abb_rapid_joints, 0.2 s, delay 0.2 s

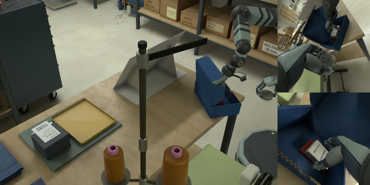R joints 104 10 66 93 63 24 -6, 548 -22 863, 0 1 -100, 100 -2 -1, 68, tips 12 -1 105, 18 79 105, 3 80 106, -11 80 102. L joints 158 49 31 137 36 1 -42, 414 183 989, 0 1 -100, -87 50 0, 50, tips 14 -8 105, 18 -70 106, 3 -71 105, -11 -66 102. Torso joints 694. Base. Camera 1202 1065 1808, -17 -77 -61, -97 23 -1
T_ROB_R: MoveAbsJ [104.3,9.6,65.6,92.9,62.9,23.7,-5.9], vmax, fine, tool0;
T_ROB_R: g_MoveTo 68.0;
T_ROB_R: Set_thumb [12.1,-1.3,104.7];
T_ROB_R: Set_index [17.9,78.8,105.3];
T_ROB_R: Set_middle [3.0,79.7,105.7];
T_ROB_R: Set_ring [-10.7,79.7,102.1];
T_ROB_L: MoveAbsJ [158.0,49.5,30.7,137.3,36.4,1.2,-41.9], vmax, fine, tool0;
T_ROB_L: g_MoveTo 49.8;
T_ROB_L: Set_thumb [13.8,-8.5,104.7];
T_ROB_L: Set_index [18.2,-70.5,105.6];
T_ROB_L: Set_middle [3.3,-71.3,105.3];
T_ROB_L: Set_ring [-10.5,-66.0,102.4];
Set_torso [694.1];
Set_base [0.0,0.0,0.0];

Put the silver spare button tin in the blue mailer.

T_ROB_R: MoveAbsJ [113.3,18.6,71.0,104.5,66.0,17.5,-10.8], vmax, fine, tool0;
T_ROB_R: g_MoveTo 71.6;
T_ROB_R: Set_thumb [12.1,-2.3,104.7];
T_ROB_R: Set_index [17.9,81.1,105.3];
T_ROB_R: Set_middle [3.0,81.5,105.8];
T_ROB_R: Set_ring [-10.7,81.3,102.1];
T_ROB_L: MoveAbsJ [149.3,40.2,34.3,132.0,33.7,5.8,-34.7], vmax, fine, tool0;
T_ROB_L: g_MoveTo 34.9;
T_ROB_L: Set_thumb [14.3,-19.4,103.8];
T_ROB_L: Set_index [17.6,-64.3,105.1];
T_ROB_L: Set_middle [3.0,-67.3,104.4];
T_ROB_L: Set_ring [-10.5,-65.8,102.4];
Set_base [0.0,-0.1,0.0];
